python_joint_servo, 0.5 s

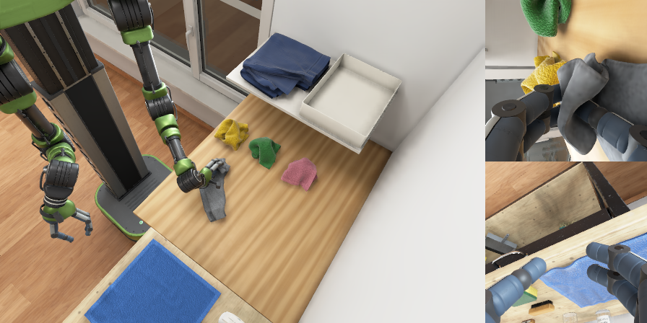R joints 13 -13 144 -43 -107 -95, 376 -362 231, 40 -11 -91, 33 94 4, 37, tips 0 -27 146, 12 27 146, -12 27 146. L joints -25 12 73 -27 -101 120, 468 217 48, -10 94 -31, 4 -31 -95, 0, tips 0 14 143, 12 -3 148, -12 -3 146. Torso joints 672. Base. Camera 953 -297 1241, -30 43 -85, 77 64 5
right.servo_j([0.219, -0.235, 2.521, -0.747, -1.864, -1.664])
right.gripper.move(0.037)
right.move_thumb(0.000, -0.027, 0.146)
right.move_index(0.012, 0.027, 0.146)
right.move_middle(-0.012, 0.027, 0.146)
left.servo_j([-0.441, 0.205, 1.275, -0.476, -1.765, 2.099])
left.gripper.move(0.000)
left.move_thumb(0.000, 0.014, 0.143)
left.move_index(0.012, -0.003, 0.148)
left.move_middle(-0.012, -0.003, 0.146)
torso.move(0.672)
base.move(0.000, 0.000, 0.000)

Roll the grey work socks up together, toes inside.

right.move_thumb(0.000, -0.028, 0.145)
left.servo_j([-0.460, 0.221, 1.257, -0.451, -1.760, 2.122])
left.move_thumb(0.000, -0.013, 0.128)
left.move_index(0.012, 0.023, 0.131)
left.move_middle(-0.012, 0.019, 0.133)
